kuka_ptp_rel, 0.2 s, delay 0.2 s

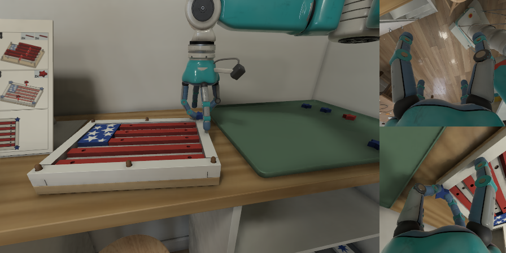R joints 58 67 -53 105 84 -92 -12, 452 -324 58, 0 1 -100, 49 87 1, 11, tips 0 -12 121, 75 0 122, 0 12 122, -75 0 122. L joints 73 69 -42 130 -73 106 -11, 332 249 203, 0 0 -100, 0 -100 0, 126, tips 0 73 123, 73 0 123, 0 -73 123, -73 0 123. Torso joints 436. Base. Head -38 24. Camera 150 -57 203, 72 -56 -41, -62 -79 0

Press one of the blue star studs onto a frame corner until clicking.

R: GRIP(15.7)
R: SET_thumb({thumb_x 0.0, thumb_y -6.3, thumb_z 2.3})
R: SET_middle({middle_x 0.0, middle_y 8.8, middle_z 3.5})
